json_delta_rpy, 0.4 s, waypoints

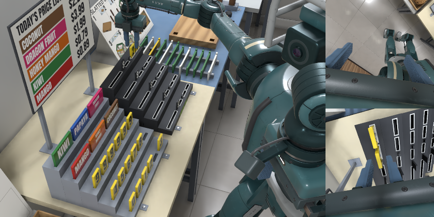R 351 -674 218, -1 0 -100, -86 51 1, 28. L 269 318 543, 0 0 -100, 0 -100 0, 110. Base. Camera 516 598 1025, -17 -73 -67, -98 21 1

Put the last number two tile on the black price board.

{"right": {"position": {"x": 3.9, "y": 71.2, "z": 9.4}, "rotation": {"roll": -0.1, "pitch": -0.7, "yaw": -0.2}}, "left": {"position": {"x": -0.1, "y": 0.2, "z": -0.1}}, "base": {"forward": -0.1, "left": 0.0, "turn_left": 0.0}}
